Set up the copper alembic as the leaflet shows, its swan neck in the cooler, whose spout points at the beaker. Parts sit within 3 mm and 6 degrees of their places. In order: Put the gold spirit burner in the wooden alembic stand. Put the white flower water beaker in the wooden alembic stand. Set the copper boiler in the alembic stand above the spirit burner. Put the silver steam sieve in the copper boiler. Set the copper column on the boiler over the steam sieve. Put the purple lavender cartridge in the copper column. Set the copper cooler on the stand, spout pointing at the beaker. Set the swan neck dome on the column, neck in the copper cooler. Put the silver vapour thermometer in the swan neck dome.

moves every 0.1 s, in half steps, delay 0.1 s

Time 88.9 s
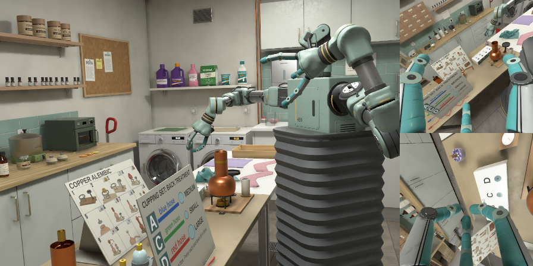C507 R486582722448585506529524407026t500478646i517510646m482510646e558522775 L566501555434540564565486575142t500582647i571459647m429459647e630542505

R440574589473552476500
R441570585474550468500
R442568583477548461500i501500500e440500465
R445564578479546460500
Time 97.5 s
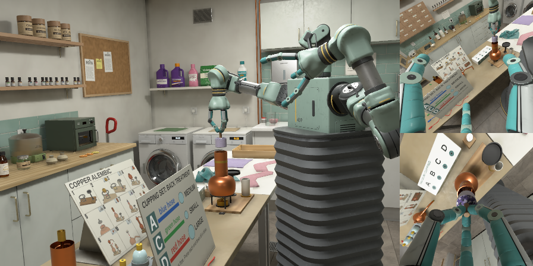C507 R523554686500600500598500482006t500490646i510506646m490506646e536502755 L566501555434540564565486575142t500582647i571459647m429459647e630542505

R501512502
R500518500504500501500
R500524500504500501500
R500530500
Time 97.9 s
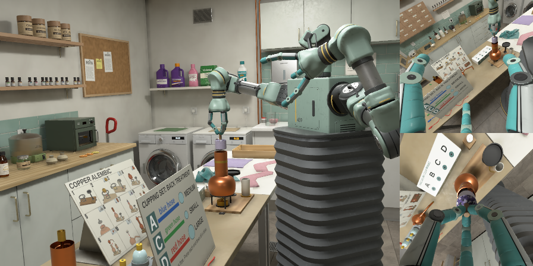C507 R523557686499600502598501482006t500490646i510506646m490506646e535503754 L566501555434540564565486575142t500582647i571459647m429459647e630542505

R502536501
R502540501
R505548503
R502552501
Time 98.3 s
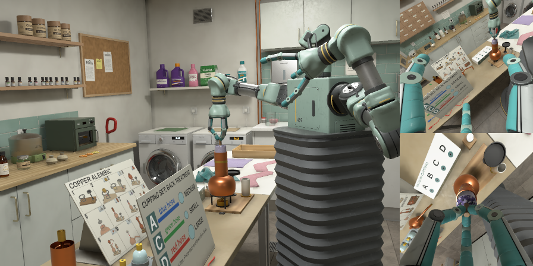C507 R523564686499600503598501482006t500490646i510506646m490506646e534507754 L566501555434540564565486575142t500582647i571459647m429459647e630542505

R502552501
R502548501
R502538501
R502530501
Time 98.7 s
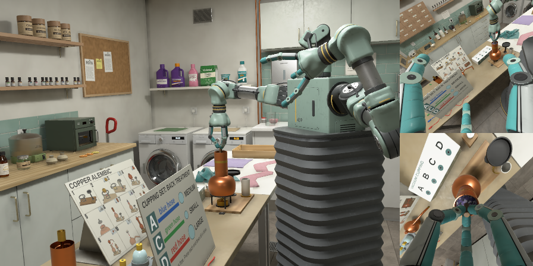C507 R523574686499600503598501482006t500490646i510506646m490506646e533512754 L566502555434540564565486575142t500582647i571459647m429459647e630542505

R502518501
R502510501
hold
R502500501
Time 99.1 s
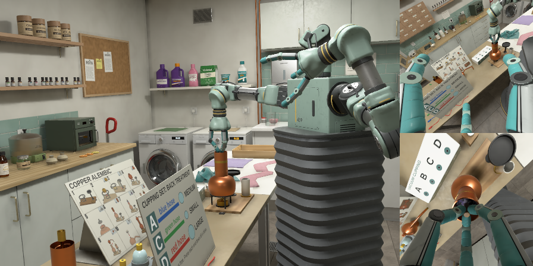C507 R523576686499600503598501482006t500490646i510506646m490506646e533514754 L566501555434540564565486575142t500582647i571459647m429459647e630542505

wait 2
Rt500508496i489493494m510495495
Rt500501500i499500500m501500500
Rt500499500i501501500m499501500
Rt500497500i502501500m498501500
R502498501t500496499i503501499m497502499
Rt500494500i505503500m495503500
Rt500495500
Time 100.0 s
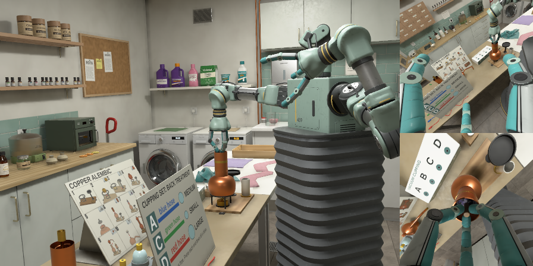C507 R523576686499600503598501482014t500485646i513507647m487508646e533514754 L566502555434540564565486575142t500582647i571459647m429459647e630542505

Rm498501501
Ri501500500
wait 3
R502490501
R502482501
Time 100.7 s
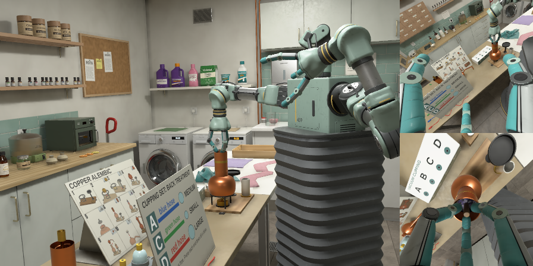C507 R523576686499600503598501482021t500481646i516509647m484509647e533514754 L566501555434540564565486575142t500582647i571459647m429459647e630542505

R499464502501504504500
R493450504500510506500t500496500i503502500m496502500
R484436509498520515500t500487500i511506500m489506500
R475428513498530521500t500480500i517510500m483510500
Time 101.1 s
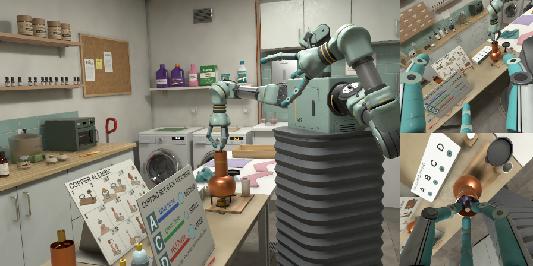C507 R521569687496600503597505477030t500476647i520511647m480511647e534510755 L566502555434540564565486575142t500582647i571459647m429459647e630542505

R466426518496542530500t500476500i522513500m478513500
R456428521494550537500t500477500i521512500m479512500
R451432524489554543500
R449434525487556543500
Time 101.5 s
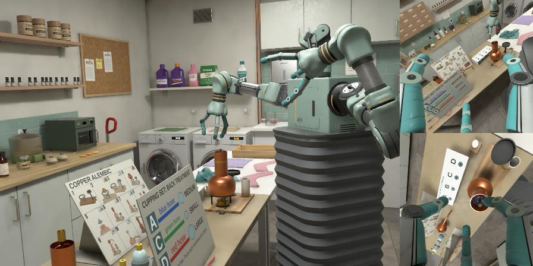C507 R514556690476597503584522451085t500448647i543525647m456525647e538504758 L566501555434540564565486575142t500582647i571459647m429459647e630542505

R447434525483556542500
R449434525479554543500
R447434525475552544500
R449434525473550543500
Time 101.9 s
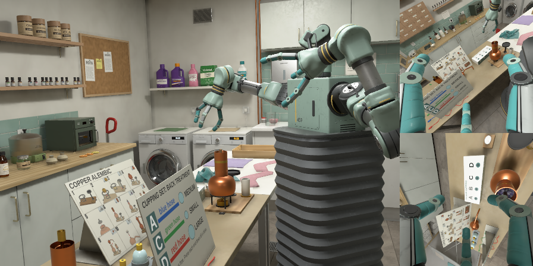C507 R503545694453588503556533424091t500446647i546526647m454526647e542501761 L566502555434540564565486575142t500582647i571459647m429459647e630542505

R449434525469548544500
R449434525466546543500
R453440524468540540500
R460448519470534535500
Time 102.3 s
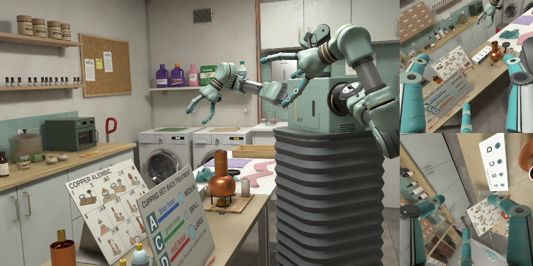C507 R493534698433574503524526406091t500446647i546526647m454526647e545502764 L566501555434540564565486575142t500582647i571459647m429459647e630542505

R471460514476526527500
R480472510484518519500
R491484505491510511500
R497492503
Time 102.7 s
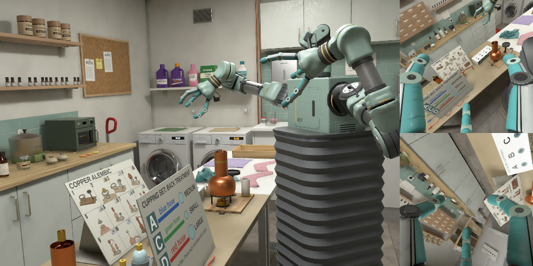C507 R488528700424565505509517402091t500446647i546526647m454526647e546503765 L566501555434540564565486575142t500582647i571459647m429459647e630542505

hold
hold
hold
B501501500
B504504500
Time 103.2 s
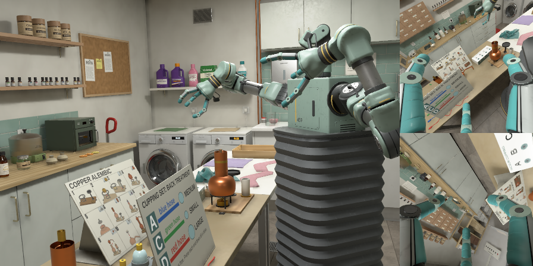C507 R488528700424565504508516402091t500446647i546526647m454526647e546503765 L566501555434540564565486575142t500582647i571459647m429459647e630542505

B508509500
B512515500
B516520500
B520525501
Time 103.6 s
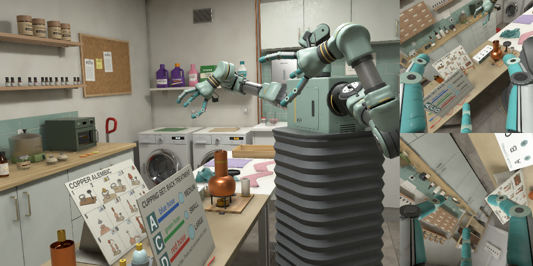C507 R486528694424565504508516402091t500446647i546526647m454526647e543503758 L563501549434541564565487575142t500582647i571459647m429459647e628542499

B524530501
B528535501
B532539500
B535542500
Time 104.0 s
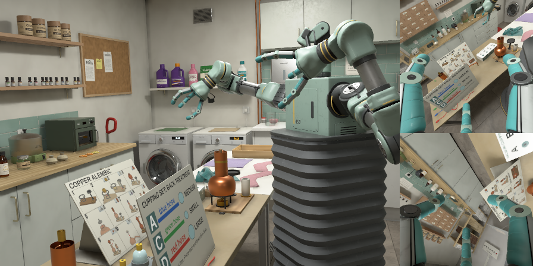C507 R480528677424565504508516402091t500446647i546526647m454526647e537503741 L558501532434540563564487575142t500582647i571459647m429459647e622542482

B537546500
B540549501
B542552501
B545555501
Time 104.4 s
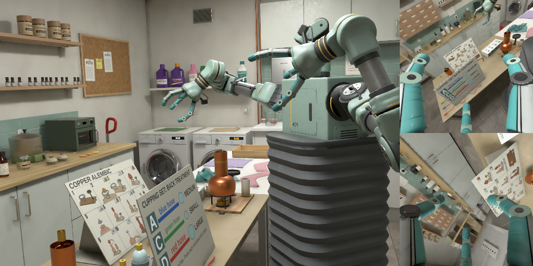C507 R471528652424565504508516402091t500446647i546526647m454526647e529503717 L550501508434540563564487575142t500582647i571459647m429459647e614542458

B546557501
B548558501
B548559501
B549561501
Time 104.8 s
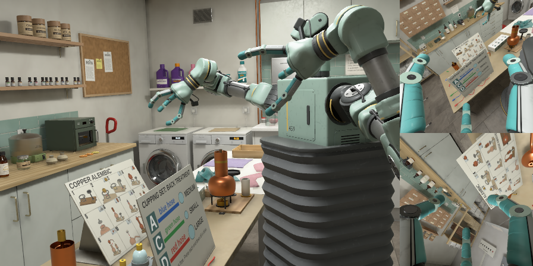C507 R461528623424565504509516402091t500446647i546526647m454526647e519503688 L540501478434540563564486576142t500582647i571459647m429459647e605542429

B549561501
B550561501
B549560501
B548559501
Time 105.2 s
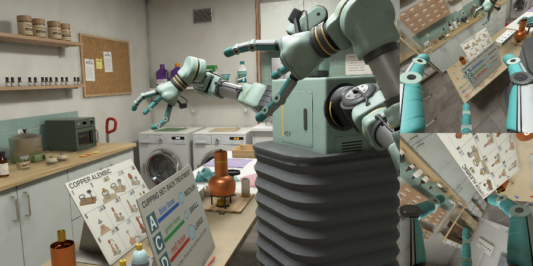C507 R451528592424565504509516402091t500446647i546526647m454526647e508503657 L530502447434540563564486576142t500582647i571459647m429459647e595542399

B546557501
B545555501
B543552500
B541549500
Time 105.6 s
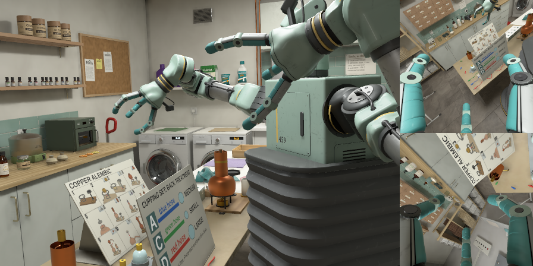C507 R442528563424565504509516402091t500446647i546526647m454526647e499503630 L521502419434540563564486576142t500582647i571459647m429459647e586542371

B538546501
B535543501
B531539501
B528535500
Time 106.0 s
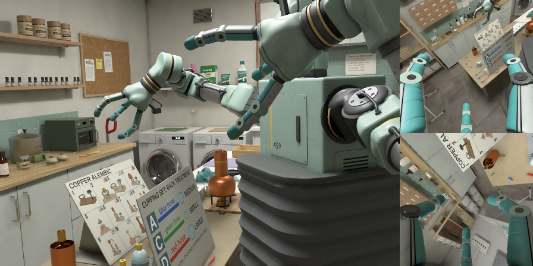C507 R434528541424565504509516402091t500446647i546526647m454526647e491503608 L514502397434540563564486576142t500582647i571459647m429459647e579542349

B525531500
B521526500
B517521501
B513515501
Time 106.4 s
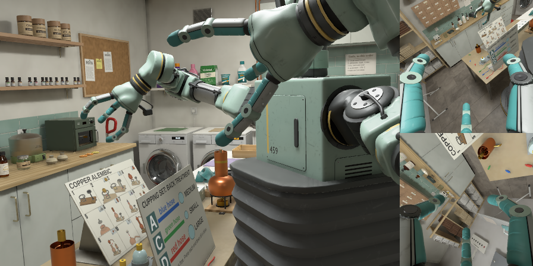C507 R430528527424565504509517402091t500446647i546526647m454526647e487503594 L510502383433540563564486576142t500582647i571459647m429459647e574541335

B508510500
B504505500
hold
hold
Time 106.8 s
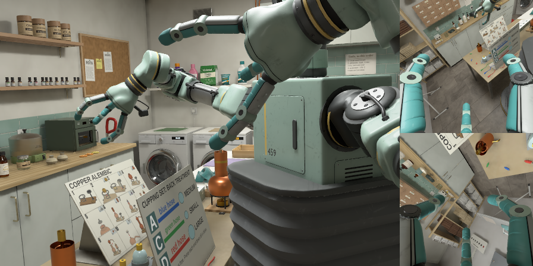C507 R429528524424565503509516402091t500446647i546526647m454526647e486503591 L509501380433540563564486576142t500582647i571459647m429459647e573541332

hold
hold
hold
hold
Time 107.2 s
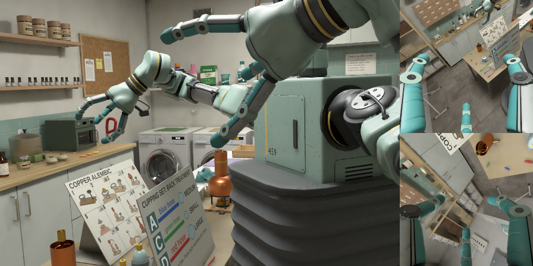C507 R429528524424565503510516402091t500446647i546526647m454526647e485503590 L509501381433540563563486576142t500582647i571459647m429459647e573542332

hold
hold
hold
R497510505496504501500
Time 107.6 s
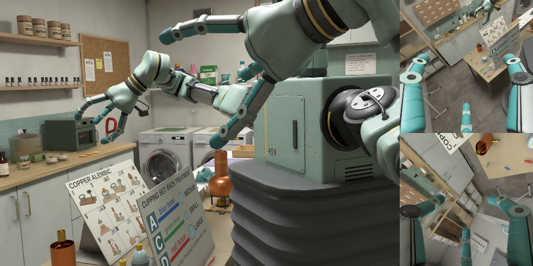C507 R429528524424565503510516402091t500446647i546526647m454526647e485503590 L509501380433540563563486576142t500582647i571459647m429459647e573542332

R489524507490508503500
R478550512481518505500
R467570517471524508500
R457596524461532510500
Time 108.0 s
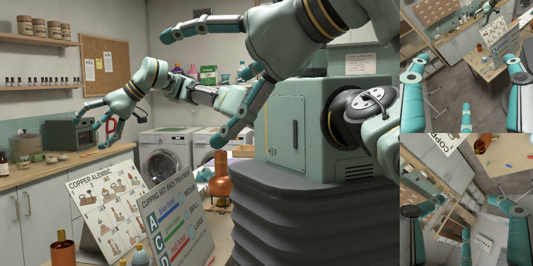C507 R425535526423564504501507400091t500446647i546526647m454526647e485507592 L509502380433540563563486576142t500582647i571459647m429459647e573542332

R449610528454538512500
R446618529451540509500
R445618527451542502500
R447612526452540490500
